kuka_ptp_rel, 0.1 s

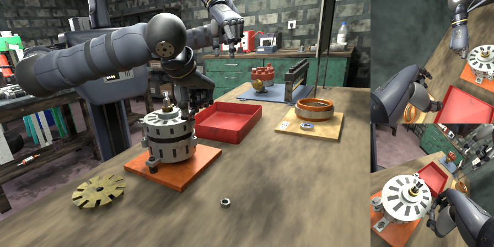R joints 88 13 -73 54 114 -92 -73, 586 -19 144, 0 0 -100, -44 90 0, 1, tips 17 35 106, 18 58 109, 7 45 63, -10 43 55, -22 42 51. L joints 98 50 -65 113 79 -91 46, 511 179 274, 0 0 -100, -97 25 0, 45, tips 15 -6 125, 15 -87 125, 6 -44 74, -10 -40 66, -21 -39 60. Torso joints 610. Camera 1002 -344 345, -75 55 -37, 62 78 -9

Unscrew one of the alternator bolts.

R: PTP_REL {A1 0.01, A2 0.03, A3 -0.01, A4 0.11, A5 0.00, A6 0.03, A7 0.07}
R: GRIP(6.0)
R: SET_thumb({thumb_x -0.1, thumb_y -1.7, thumb_z -1.1})
R: SET_index({index_x 0.0, index_y 1.0, index_z -0.7})
L: PTP_REL {A1 0.01, A2 0.05, A3 0.03, A4 0.06, A5 0.03, A6 0.00, A7 0.01}
